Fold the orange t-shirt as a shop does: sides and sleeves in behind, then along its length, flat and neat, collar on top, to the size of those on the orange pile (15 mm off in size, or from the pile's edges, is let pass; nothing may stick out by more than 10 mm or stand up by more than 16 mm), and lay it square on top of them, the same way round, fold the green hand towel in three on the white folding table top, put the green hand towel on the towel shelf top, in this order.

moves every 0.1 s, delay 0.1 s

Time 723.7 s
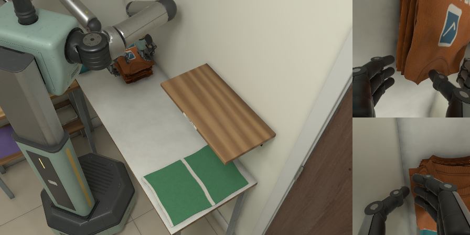C552 R471820603522597513417526450006t500488645i523511646m500511646r477511646e494708545 L434822583536591521578458547060t500540645i523462646m500462646r477462647e364705602

R499505500
R500504500
R500504500
R500504500
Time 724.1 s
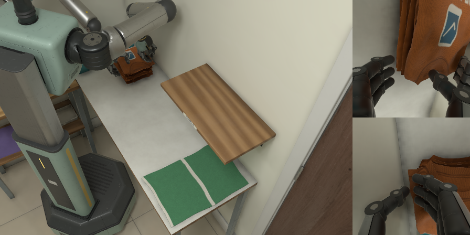C552 R471822603522597513417526450006t500488645i523511646m500511646r477511646e494710545 L434822583536591521578458547060t500540645i523462646m500462646r477462647e364706602

R499505499
R499505499
R499505500
R500505500
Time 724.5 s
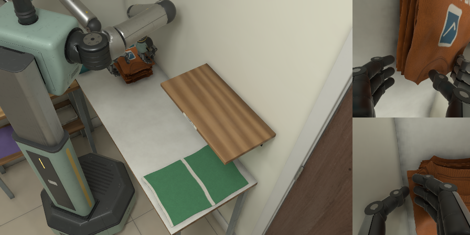C552 R472825603522597513417526450006t500488645i523511646m500511646r477511646e493711546 L434822583536591521578458547060t500540645i523462646m500462646r477462647e364706602

R500504499
R500504499
R500505500m500500501r500500501
R499506500
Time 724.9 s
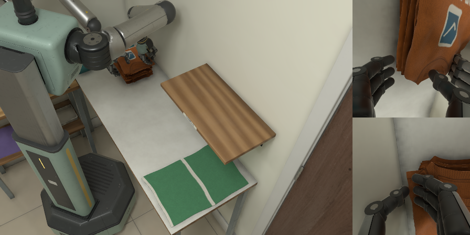C552 R472826603522597513417526450006t500488645i523510646m500511646r477511646e493713546 L434822583536591521578458547060t500540645i523462646m500462646r477462647e364705602

R499499499i500501501
Ri500502501
Ri500503501r500502501
Rm500502501
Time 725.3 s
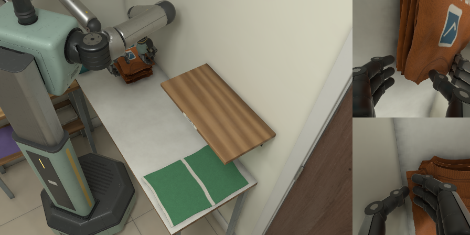C552 R472827603522597513417526450005t500488645i523510646m500510646r477510646e493713546 L434822583536591521578458547060t500540645i523462646m500462646r477462647e364706602

Rr500502501
hold
Ri500503501m500503501r500502501
hold
R499499499 L499498500
R499495499 L498497499500499500500
R499490499500501499500 L497495499499499500500
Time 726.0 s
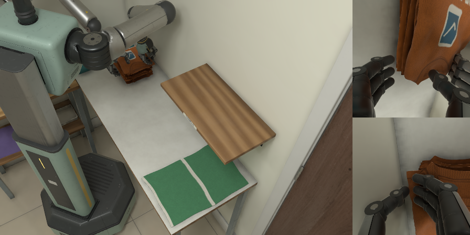C552 R472826603522597513417526450006t500488645i523511647m500511647r477511647e493713546 L434822583536591521578458547060t500540645i523462646m500462646r477462647e364705602

R498487498r500502500 L496493499499499500500
R497485498i500499500m500499500r500501500 L496492499499498501500
R497484498r500499499 L495491498498497502500
R497483498500500501500 L495490497497497502500
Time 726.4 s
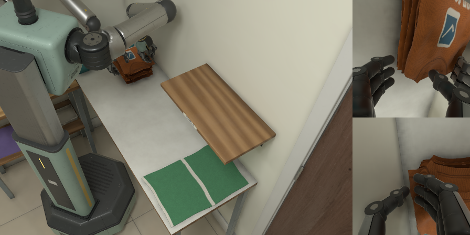C552 R471821603523596513417526450007t500488645i523513647m500512647r477512647e494710545 L433819583535591521577459549060t500540645i523462646m500462646r477462647e363704603

R496482497499500502500 L493489497497497503500
R495482496 L493488497497497503500
R493482495499500501500 L493488497497497504500
R492482495499500501500 L493488497496497504500
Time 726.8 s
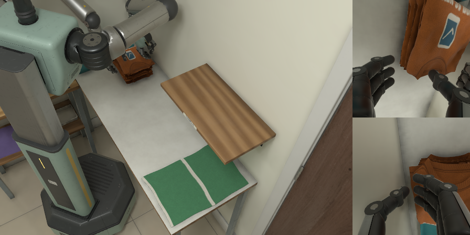C552 R470814602521597513417524450006t500488645i523512647m500511647r477511646e495706544 L431815582530593519576464554060t500540645i523462646m500462646r477462647e361700603

R492483495499500502500 L493489496496497503500
R492483495498500502500 L493490498497498503500
R491483495498500502500 L495490498498498503500
R491484494498500502500e499491500 L495491498498498502500
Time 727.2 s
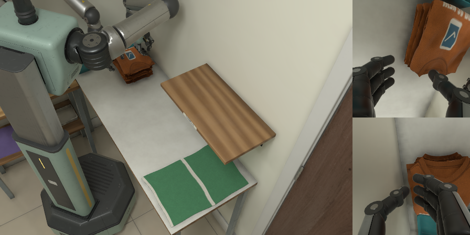C552 R468808600519598511416522450006t500488645i523512647m500511647r477511646e496702542 L428811581525596515575471559060t500540645i523462646m500462646r477462647e360697603

R491485494499500502500e499489499 L495492498498498502500
R490486495499500502500 L495492499498498502500
R491488495498500502500 L495493499498498502500
R492489495498500502500e497489501 L496494500498498502500
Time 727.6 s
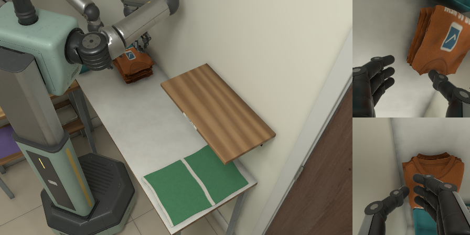C552 R463801598515598509416518449006t500488645i523512647m500511647r477511646e496698541 L426807580521597513574476562060t500540645i523462646m500462646r477462647e359695603

R493491495499500502500e496486501 L496495499498499502500
R494493496 L497496499
hold
hold
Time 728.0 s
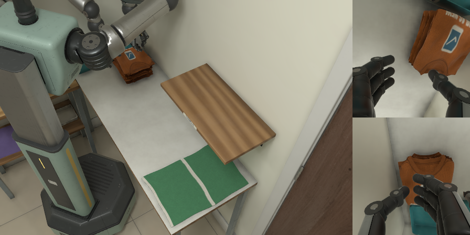C552 R461797596512599507415514449006t500488645i523512647m500511647r477511646e496693541 L425805580518598511574479564060t500540645i523462646m500462646r477462647e358693603

R499499500
hold
B498500498
B493501489
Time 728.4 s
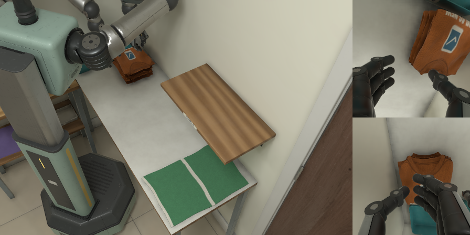C552 R461797596512599507415514449006t500488645i523512647m500511647r477511646e495693541 L425805580518598511574479564060t500540645i523462646m500462646r477462647e358693603

B485502477
B477503465
B470504453
B463506443
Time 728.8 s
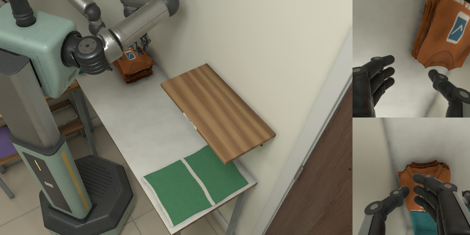C552 R464797586513599506412514455006t500488645i523512647m500511647r477511646e496693528 L428805572519598509578479559060t500540645i523462646m500462646r477462647e363693599

B458507435
B455507430
L498499500500499500500 B453508426
B451509423
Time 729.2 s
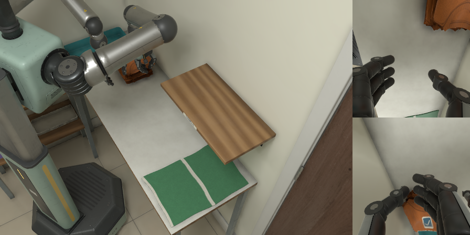C552 R472797550514599504405514472006t500488645i523512647m500511647r477511646e492693489 L433805544520598506588479543060t500540645i523462646m500462646r477462647e374693583

L498499500500500500500 B452509424
B455507429
B458506434
B461506440
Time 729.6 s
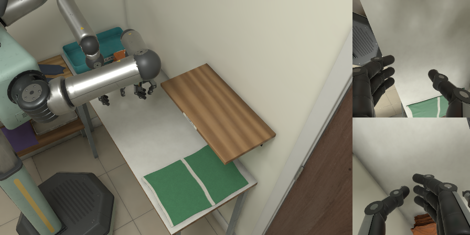C552 R471796509514599501401514494006t500488645i523512647m500511647r477511646e477693444 L432805511521598501595479523060t500540645i523462646m500462646r477462647e384693562

B469505452
B475504461
B484502474
B492501487
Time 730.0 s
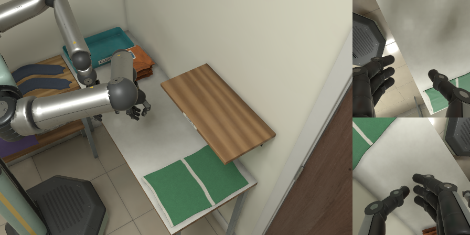C552 R466796480514599499402514510006t500488645i523512647m500511647r477511646e461693416 L428805489521598498598479508060t500540645i523462646m500462646r477462647e388693547

B498498497
B500492501
B500484501
B499475500
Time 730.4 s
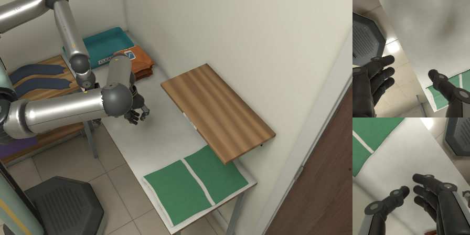C552 R466797476514599498402514512006t500488645i523512647m500511647r477511646e459693411 L428805486521598497598480506060t500540645i523462646m500462646r477462647e389693544

B499468500
B499461501
B498454501
B498448501
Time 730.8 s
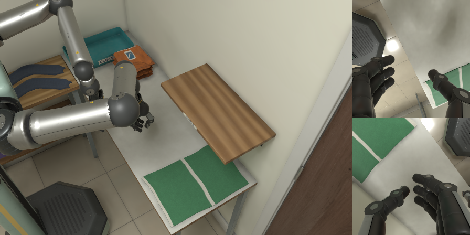C552 R470797466514599498402515512006t500488645i523512647m500511647r477511646e466693399 L433805476521598497598479506060t500540645i523462646m500462646r477462647e396693532

B498444501
B498441500
B498438500
B498435501
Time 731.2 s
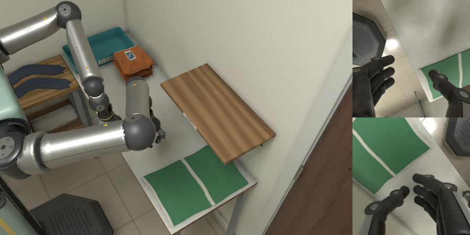C552 R484797444514599498402514511006t500488645i523512647m500511647r477511646e478693379 L446805453521598497598480506060t500540645i523462646m500462646r477462647e407693511

B498433501
B498435501
B498435501
B498436501
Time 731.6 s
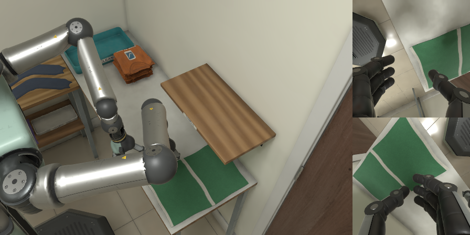C552 R498797419514599498402514511006t500488645i523512647m500511647r477511646e492693354 L460805428521598498598480506060t500540645i523462646m500462646r477462647e421693486

B498439500
B498444500
B499448501
B499454501
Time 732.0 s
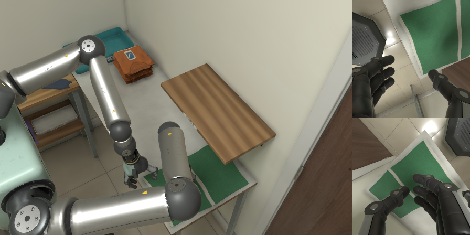C552 R511797395514599498402514511006t500488645i523512647m500511647r477511646e505693331 L473805405521598498598480507060t500540645i523462646m500462646r477462647e434693463

B499459500
B499467500
B499475500
B499482500
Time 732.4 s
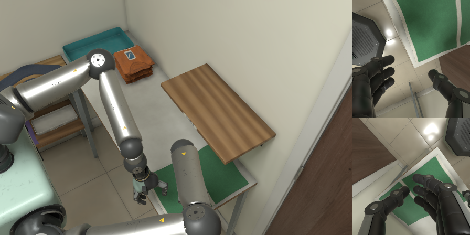C552 R520797380514599498402514511006t500488645i523512647m500511647r477511646e515693316 L482805389521598498598480507060t500540645i523462646m500462646r477462647e443693448

B499490501
hold
hold
hold
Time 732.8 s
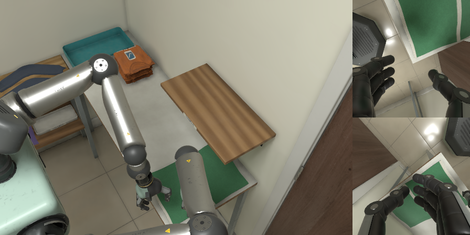C552 R522797376514599498402514511006t500488645i523512647m500511647r477511646e517693312 L484805385521598498598480507060t500540645i523462646m500462646r477462647e445693444

hold
hold
hold
hold
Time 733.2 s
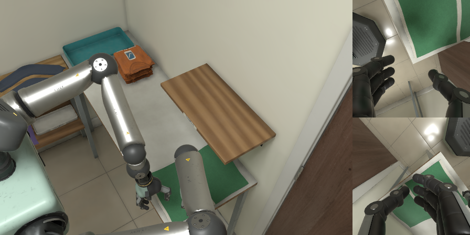C552 R522797376514599498402514511006t500488645i523512647m500511647r477511646e517693311 L484805385521598498598480507060t500540645i523462646m500462646r477462647e445693444

hold
R496500501500499499500t500499500m500501499r500501500 L496500505501499499500t500501500i500498500m500498500r500499500
R494502502501497499500t500495500i500504499m500504499r500504500 L494501509501498499500t500504500i500495500m500495500r500495500
R493504502502496499500t500492500i500507500m500508500r500508500 L492502511502497499500i500495500m500495500
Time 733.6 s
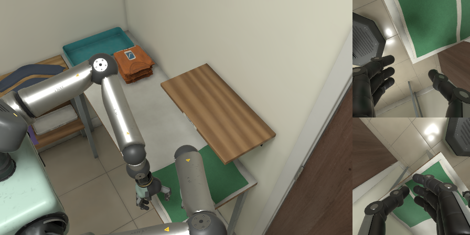C552 R522797376514599498402515511006t500488645i523512647m500511647r477511646e517693311 L484805385521598498598479507060t500540645i523462646m500462646r477462647e445693444

R492504502502496498500t500489500i500510500m500510500r500510500 L491503512502497499500
R492504502502496498500t500488500i500511500m500511500r500511500 L491504512502497499500
R491505503502495498500t500488500i500512500m500512500r500512500 L491504513502496499500
R491506502502495497500t500488500i500512500m500512500r500512500 L491505514503496498500
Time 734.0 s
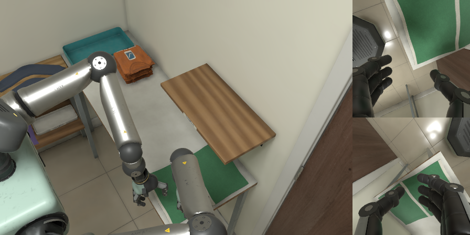C552 R519799377517599502402517505026t500478645i523521647m500521646r477521646e517694311 L481807391522597502597477511068t500544645i523458646m500458646r477457647e444693446

R490507502502495497500t500488500i500512500m500512500r500512500 L490505515503496498500
R489509502502494498500t500488500i500512500m500511500r500512500 L490506516503495499500
R489509502502494498500t500488500i500511500m500511500r500511500 L490507515503495499500
R489510502502494497500 L490508515503495498500
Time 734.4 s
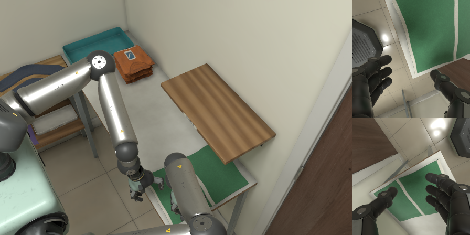C552 R516803379520598507402520497054t500464645i523535647m500535647r477536647e518697311 L478809398524597508595475517069t500544645i523457646m500457646r477457647e443694449

R488510502503493497500 L491508516503495498500
R487511502503493497500 L491508515503495498500e500503501
R487512501502493496500 L491508514503495497500
R486513501502493495500 L491509514503495496500
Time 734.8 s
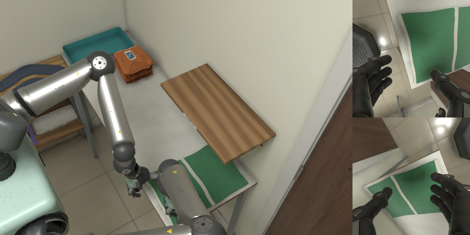C552 R511807380523596512404525488069t500456645i523542647m500543647r477542647e518700311 L474813405526596513593471523069t500544645i523457646m500457646r477457647e442696450

R484513501502493493500 L491511515502495495500
R483515501501493492500 L492512515502495493500
R483516500501493492500 L492512515502494493500e495519510
R483516500501493492500e497513520 L492513514501494493500e491527516
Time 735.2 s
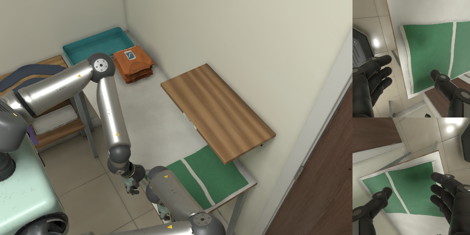C552 R505814380531594517408534479069t500456645i523542647m500543647r477543646e518704316 L471818411532593519589463528069t500544645i523457646m500457646r477457647e441700452

R483517499501493492500e496514522 L493514513501495493500e488530518
R484517500501494493500e495516521 L493514513502495494500e487532516
R486517499501494493500e495519517 L494513511502495494500e487531514
R489517499501494493500e496525510 L495513509501495494500e486528512
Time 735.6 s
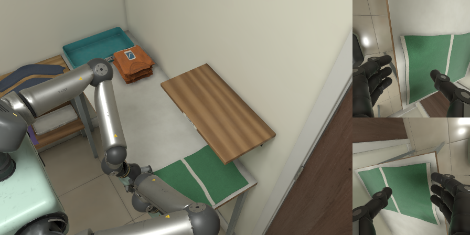C552 R498821380539589522415544470069t500456645i523542647m500543647r477543646e516711325 L469824417540589523582455535069t500544645i523457646m500457646r477457647e437713459

R490518499501494493500e496530504 L495514508501495494500e489525508
R492516499501495493500e496527503 L496514506502497494500e490524506
R494516499501496493500e496526501 L496514505502498494500e488525506
R495516500501497494500e496526497 L496513505502498494500e490521504
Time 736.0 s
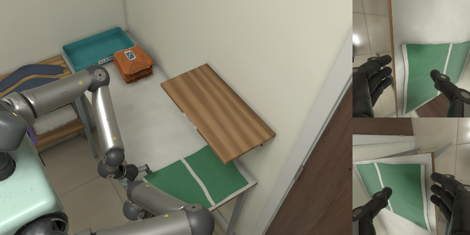C552 R494829380546585527423553464069t500456645i523543647m500543647r477543646e514722329 L468830421546585527575447539069t500544645i523457646m500457646r477457647e432724462

R495515500502497494500e495522499 L497512504502498494500
R497514499502497494500 L498512503502498495500
R497513499501497495500 L498512502502499495500
R498511500501498496500 L499510501502499496500
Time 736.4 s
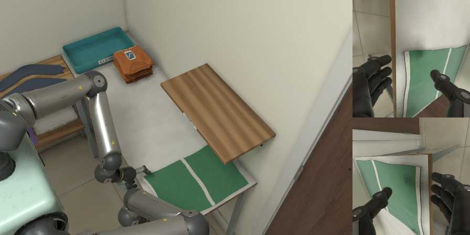C552 R493836380552580531430561461069t500456645i523543647m500543647r477543646e512732329 L467836423551580531569440540069t500544645i523457646m500457646r477457647e429731463

R498510499501499496500 L499508500501499496500
L498505500
hold
hold
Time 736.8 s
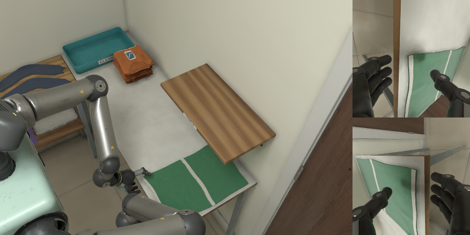C552 R493840380556576533434565461069t500456645i523543647m500543647r477543646e510736331 L467840423555577533565436540069t500544645i523457646m500457646r477457647e430734461

hold
hold
R499502500 L500501499
R499505500 L500504499
R499506500 L499506499
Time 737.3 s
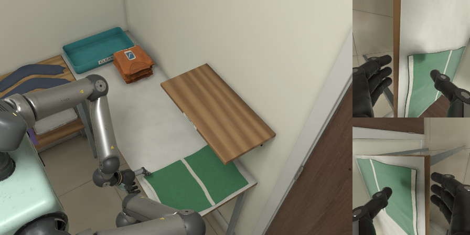C552 R493840380555576533434565461069t500456645i523543647m500543647r477543646e510735332 L467840424555577533566436540069t500544645i523457646m500457646r477457647e430733461

R499507500500499500500 L499506498
R498508499 L499507498
R499508499e499501502 L500508499e499504499
R499508499e500503499 L499508500e497506500
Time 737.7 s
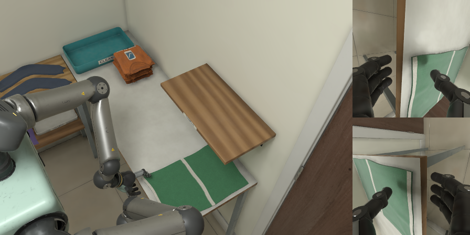C552 R493844380555576533435565460069t500456645i523543647m500543647r477543646e509735334 L467843423555577533566436540069t500544645i523457646m500457646r477457647e432734460

R499508500e499502500 L499508500e499505499
R498508500 L499508499e502502495
R499508499500500501500 L499507499
R499506499 L500506498500500500500
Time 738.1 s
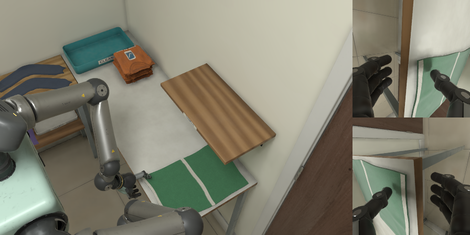C552 R493848380555576533435565460069t500456645i523543647m500543647r477543646e508737334 L467847423555577533566436540069t500544645i523457646m500457646r477457647e431737459

R499504500e499502499 L500504499
R499503500e500503496 L499502499
Re500500499
R499499499 Lt500501500
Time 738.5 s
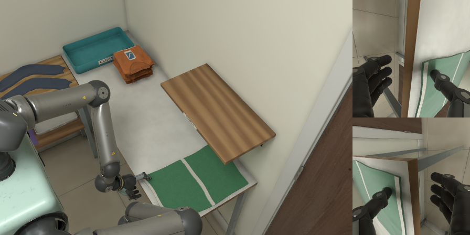C552 R493850380555577533434564460069t500456645i523543647m500543647r477543646e508738334 L467849423555577533566436540069t500544645i523457646m500457646r477457647e432737458

hold
hold
L500500500
R499500500
L500501499
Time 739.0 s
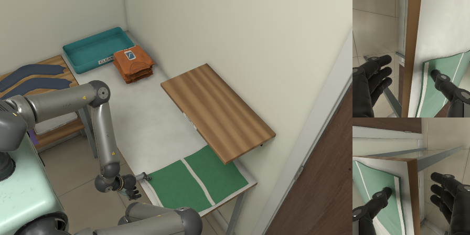C552 R493850380555577533434564460070t500456645i523543647m500543647r477543646e508737334 L467849423555577533566436540070t500545645i523457646m500457646r477457647e432737458

L499501499
R499500499
L499501500
R500500500
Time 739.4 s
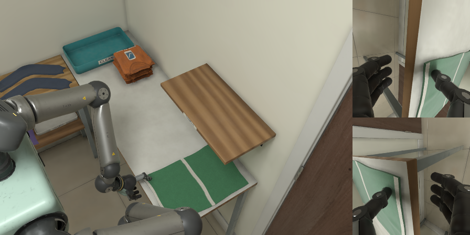C552 R493851380555577533434564460070t500456645i523543647m500543647r477543646e508737334 L467850423555577533565436540070t500545645i523457646m500457646r477457647e432738457

Lt500498499
Rt500500499
hold
hold
R499500500 Lt500497500
